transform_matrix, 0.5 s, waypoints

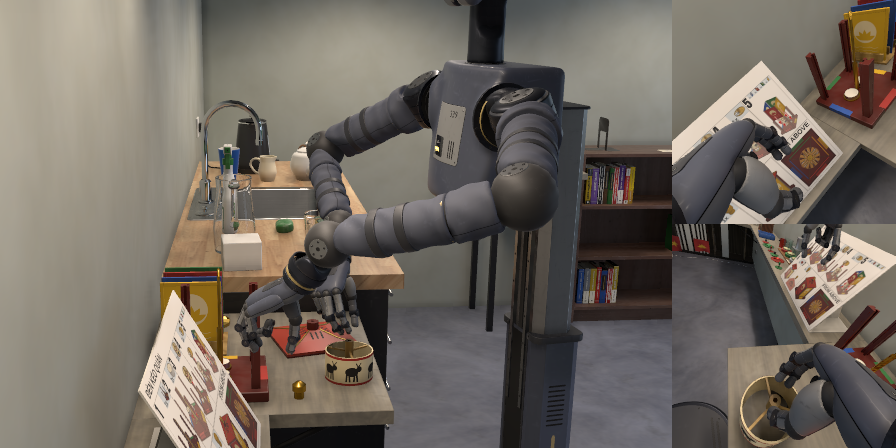R 305 -46 114, -25 23 -94, 68 73 0, 31, tips 15 23 124, 24 70 125, 6 70 125, -10 40 66, -22 39 60. L 521 250 203, -7 -12 -99, -87 50 0, 44, tips 15 -17 124, 23 -76 126, 6 -77 126, -10 -40 66, -22 -39 59. Base. Camera 771 1583 735, -25 -94 -23, -97 26 1
right matrix: -0.689 0.681 -0.248 0.305 0.640 0.733 0.232 -0.046 0.340 0.001 -0.941 0.114; gripper: 0.031; thumb: 0.015 0.023 0.124; index: 0.024 0.070 0.125; middle: 0.006 0.070 0.125; ring: -0.010 0.040 0.066; little: -0.022 0.039 0.060
left matrix: -0.493 -0.868 -0.066 0.521 -0.859 0.497 -0.119 0.250 0.136 -0.002 -0.991 0.203; gripper: 0.044; thumb: 0.015 -0.017 0.124; index: 0.023 -0.076 0.126; middle: 0.006 -0.077 0.126; ring: -0.010 -0.040 0.066; little: -0.022 -0.039 0.059
base: 0.000 0.000 0.000

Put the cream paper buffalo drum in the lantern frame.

right matrix: -0.690 0.680 -0.250 0.304 0.640 0.733 0.230 -0.046 0.339 -0.001 -0.941 0.087; index: 0.023 0.069 0.125; little: -0.021 0.040 0.059
left matrix: -0.493 -0.867 -0.067 0.521 -0.859 0.498 -0.121 0.250 0.138 -0.002 -0.990 0.203; middle: 0.006 -0.076 0.126; ring: -0.010 -0.041 0.065; little: -0.021 -0.039 0.060
base: 0.000 0.000 -0.001
